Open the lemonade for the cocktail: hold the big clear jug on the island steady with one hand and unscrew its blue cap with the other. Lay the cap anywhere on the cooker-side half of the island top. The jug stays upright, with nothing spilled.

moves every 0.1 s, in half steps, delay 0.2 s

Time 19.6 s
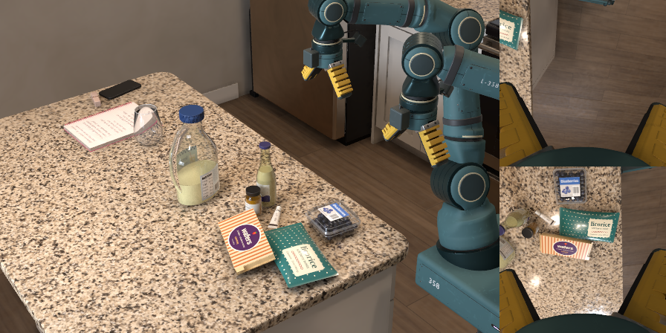C532 R536701660500600500556500417087e613677682 L570693572500600500556500417087e648676560

hold
E490500
E465500
E432499
E401499
E384499
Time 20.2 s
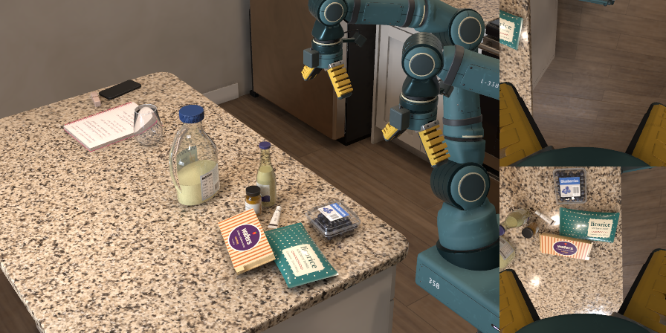C532 R536701660500600500556500417087e613677682 L570693572500600500556500417087e648676560

E386499
E407500
E440500
hold
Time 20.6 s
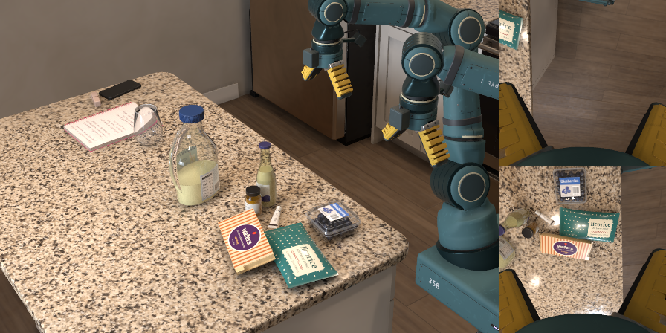C532 R536701660500600500556500417087e613677682 L570693572500600500556500417087e648676560

hold
hold
hold
hold
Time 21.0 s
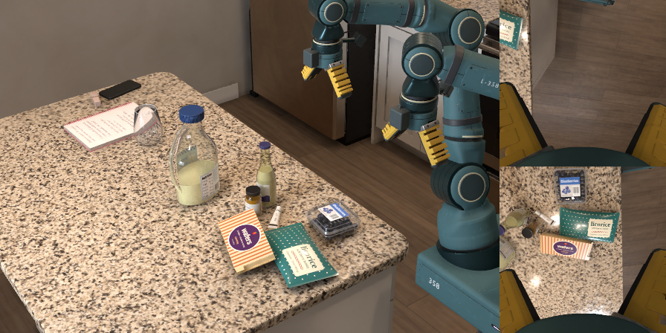C532 R536701660500600500556500417087e613677682 L570693572500600500556500417087e648676560

hold
E502500
E517503
E544509
E578516
E610522
E633526
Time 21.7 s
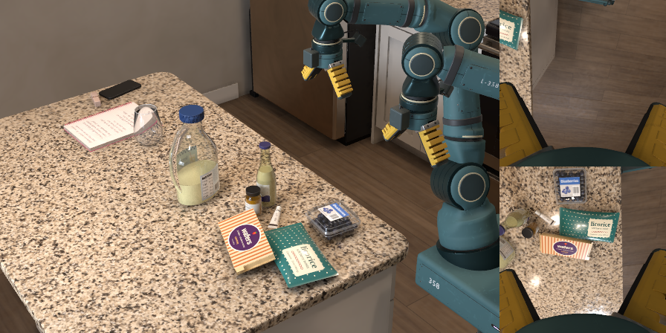C532 R536701660500600500556500417087e613677682 L570693572500600500556500417087e648676560

E644529
E641528
E623525
E594519
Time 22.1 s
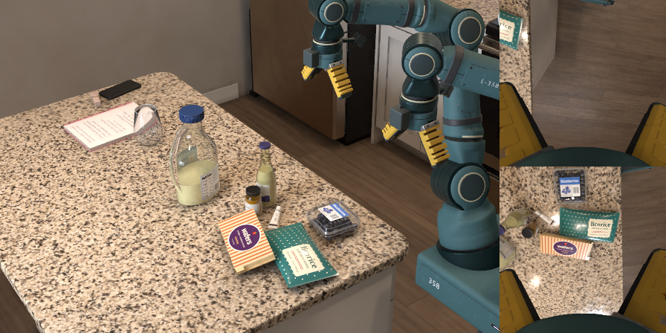C532 R536701660500600500556500417087e613677682 L570693572500600500556500417087e648676560

E558512
hold
hold
hold
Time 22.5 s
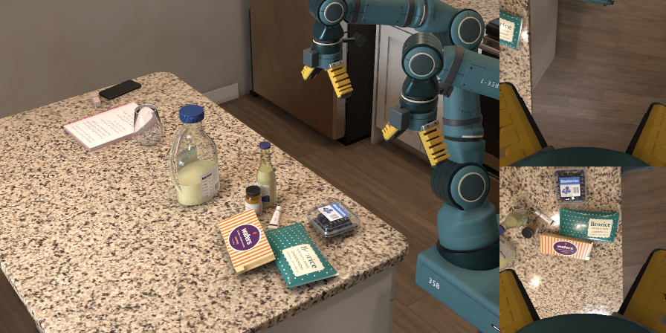C532 R536701660500600500556500417087e613677682 L570693572500600500556500417087e648676560

hold
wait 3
R500492500e500492500 L500492500e500492500
R500476500e500476500 L500476500e500476500
R500460500e500462500 L500460500e500462500
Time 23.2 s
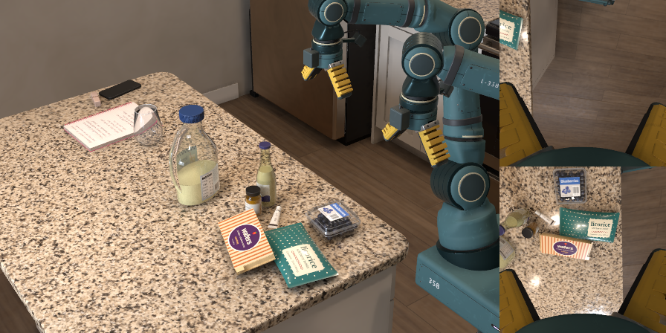C532 R536701660500600500556500417087e613677682 L570693572500600500556500417087e648676560

R500450500e497456499 L500450500e498456501
R500446500e497456499 L500446500e496456502
R500450500e497456499 L500450500e496456502
R500458500e500458500 L500458500e500458500
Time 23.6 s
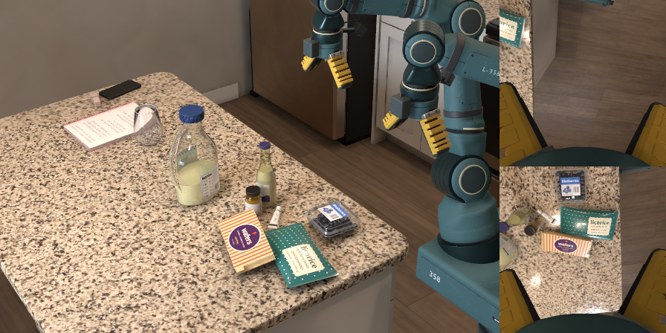C532 R536694660500600500556500417087e613671682 L570686572500600500556500417087e647670560

R500460500e500458500 L500460500e500458500
R500458500e500458500 L500458500e500458500
R500458500e500458500 L500458500e500458500
R500462500e503458501 L500462500e502458499
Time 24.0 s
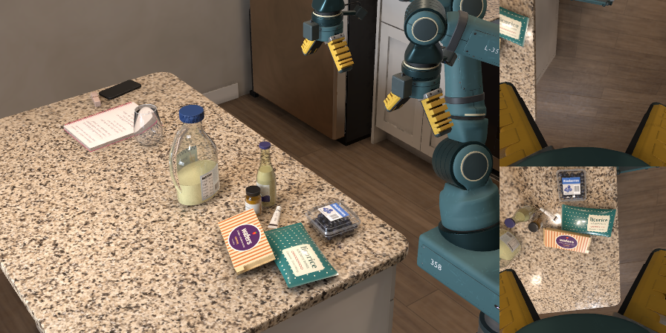C532 R536684660500600500556500417087e613662682 L570676572500600500556500417087e647661560

R500476500e505460502 L500474500e505460497
R500490500
hold
hold
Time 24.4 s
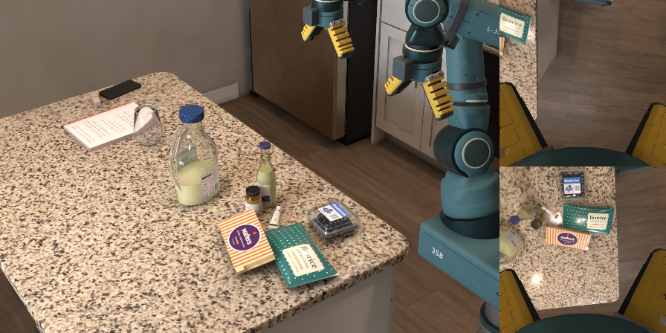C532 R536676660500600500556500417087e613653682 L570669572500600500556500417087e647652560

hold
hold
R493502508500512500500 L493508504504496500500
R479508517500528500500 L486520507511490499500
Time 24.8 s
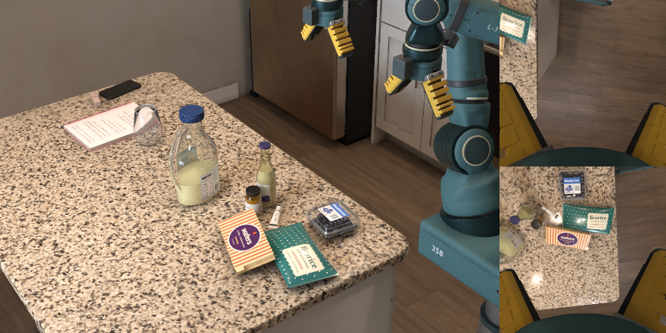C532 R535676660500600500556500417087e613652682 L570668572500600500556500417087e648651560

R466514526499544498500 L474532511516486501500
R455518531501554497500 L466540513521480501500
R451520536501562497500 L459548516525476501500
R450522539502566499500 L455552518529474499500
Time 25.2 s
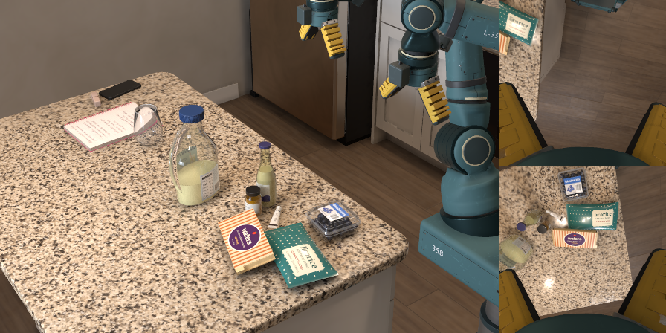C532 R532678663501600500541500409087e611652681 L568672573500600506561505421087e647652559

R450524539499566498500 L454554519530474501500
R450526539499568498500 L456554520530474501500
R451528540500568496500 L456556520530472501500
R450528539500566496500 L454554519530472501500
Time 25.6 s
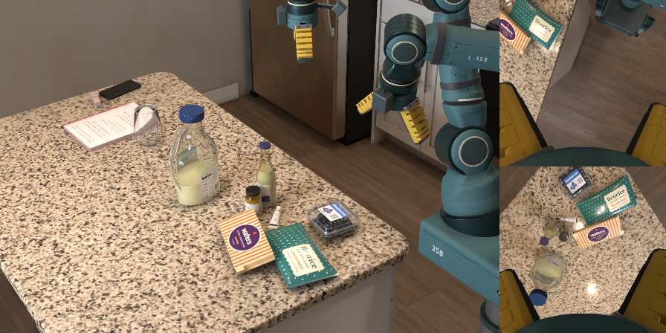C532 R521682670502600499496500400087e602652679 L559683577497597525574519435087e642653557

R450530539497566495500 L454554519530474503500
R450530539496566496500 L454556519530474503500
R451532540496566496500 L455556518530472501500
R450534539494564496500 L455554518530472501500
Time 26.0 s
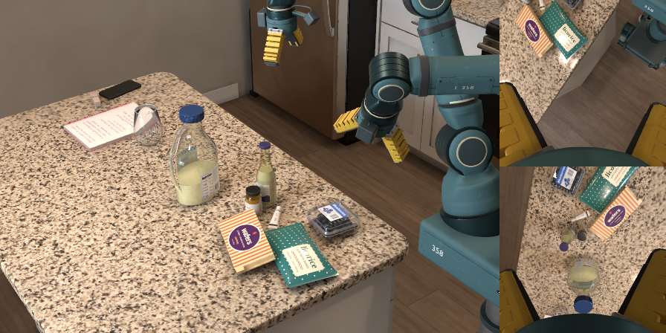C532 R511688678505600496449500414087e591654678 L549694581490589544585531456087e638655555

R451534536494564496500 L456554520530474501500
R450534539494566496500 L455554518530474501500
R449536537492566497500 L454554519530474501500
R450536539490564498500 L454554519530472501500
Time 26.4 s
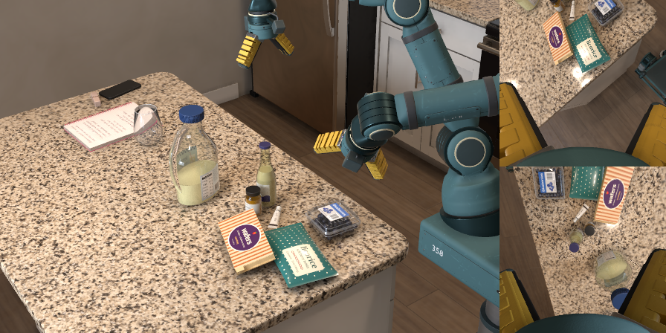C532 R501694685506599490418499442087e580659678 L541704584480580557590538478087e633657553

R450538539488566499500 L454556521530472501500
R452538538487564502500 L456554520529474503500
R452538538487564502500 L457554517529474503500
R452536538487564505500 L455556518530472501500
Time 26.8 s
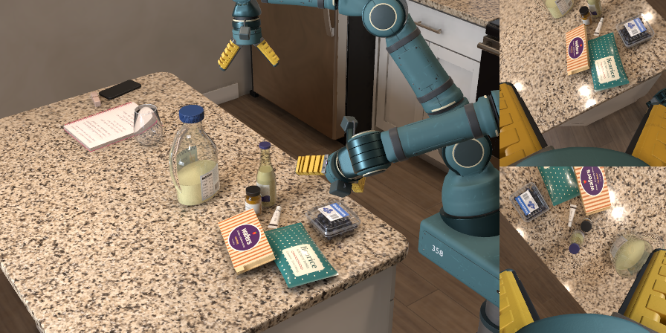C532 R490702693502598482401500487087e569665679 L531716588468567568592539505087e627662550

R450540539487566506500 L454556519530472501500
R450540539488566508500 L454554521530474501500
R449540537488566511500 L454554519530474503500
R450540539488566511500 L454556519530472503500
